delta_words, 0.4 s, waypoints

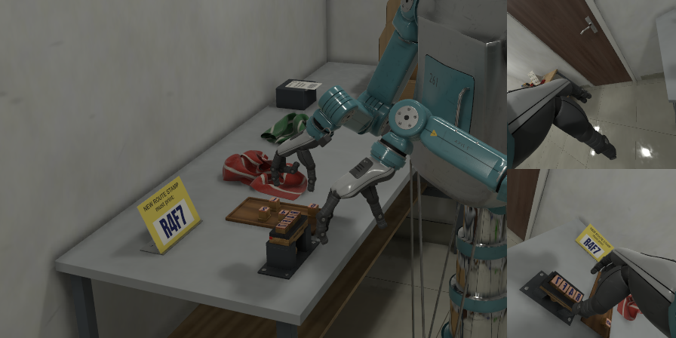R 56 792 1782, 0 100 0, -90 0 43, 47, tips 15 5 125, 15 89 125, 6 43 74. L 146 698 1359, 0 100 0, 95 0 31, 96, tips 15 12 123, 21 -106 124, 4 -106 125. Base. Camera 984, -2 39 92, 100 5 0

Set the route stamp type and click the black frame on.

R right 5 up 12 away 1 tipaway 0 close 1i499499500m500500500 L right 0
